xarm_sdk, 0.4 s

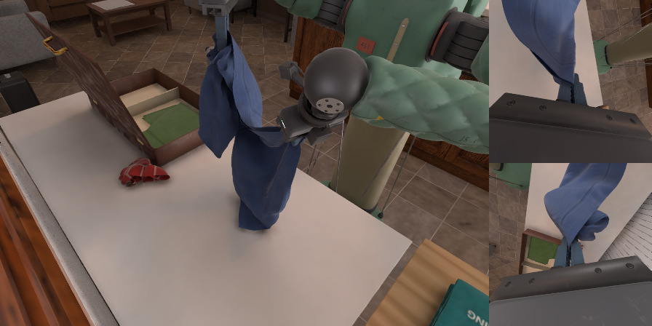R 724 -110 494, 0 1 -100, 82 58 0, 4. L 725 121 366, -30 -41 -86, -91 40 12, 3. Base. Camera 1146 394 736, -52 -53 -67, -72 69 1
right.set_servo_cartesian([724.3, -109.6, 494.4, 179.8, -0.5, 125.2])
right.set_gripper_position(34)
left.set_servo_cartesian([725.1, 120.9, 366.0, 172.1, -29.4, -110.0])
left.set_gripper_position(24)
base.move(0.0, 0.0, 0.0)

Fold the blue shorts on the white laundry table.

right.set_servo_cartesian([730.0, -123.8, 485.6, 179.3, -1.4, 108.1])
right.set_gripper_position(0)
left.set_servo_cartesian([732.4, 141.4, 412.2, 174.4, -17.7, -101.0])
left.set_gripper_position(0)
